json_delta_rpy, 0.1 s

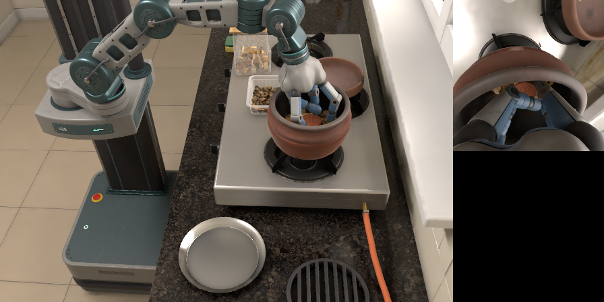R 253 694 228, 9 26 -96, 36 89 28, 8, tips 0 19 135, 25 0 168, 0 45 158, -47 0 157. Camera 1121 627 973, -70 -12 -71, -10 99 -7

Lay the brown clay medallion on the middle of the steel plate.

{"arm": {"ring": {"ring_x": 1.4, "ring_y": 0.0, "ring_z": 0.1}}}
